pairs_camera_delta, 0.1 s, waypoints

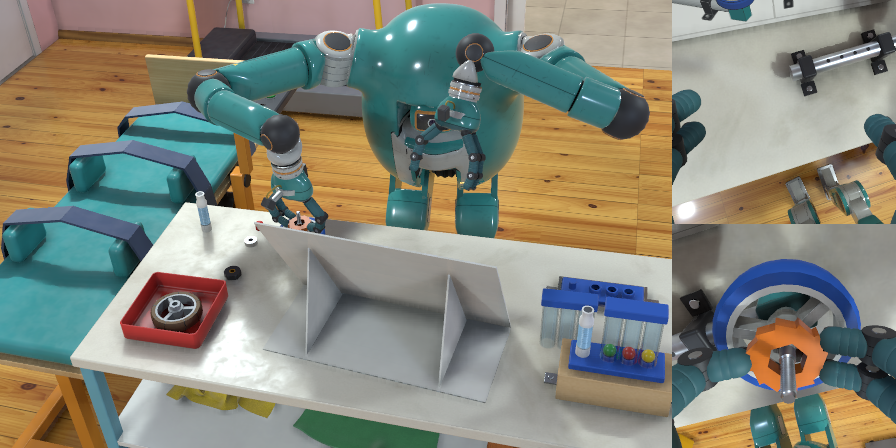R -71 6 1768, 14 74 66, -83 -28 49, 39, tips 0 -28 129, 12 28 130, -12 29 131. L 206 -99 1676, -23 95 21, -80 -31 51, 108, tips 0 63 145, 12 -62 147, -12 -62 146. Base. Camera 1128, -8 -80 -59

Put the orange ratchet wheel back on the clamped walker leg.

R: position x=+1 y=-1 z=+1 grip=-15 thumb thumb_x=+0 thumb_y=+9 thumb_z=-4 index index_x=+0 index_y=-8 index_z=-2 middle middle_x=+0 middle_y=-8 middle_z=-3 | L: position x=+0 y=+0 z=+0 grip=+1 thumb thumb_x=+0 thumb_y=-1 thumb_z=+0 index index_x=+0 index_y=-1 index_z=+0 middle middle_x=+0 middle_y=+0 middle_z=+0 | base forward=+0 left=+0 turn_left=+0.0
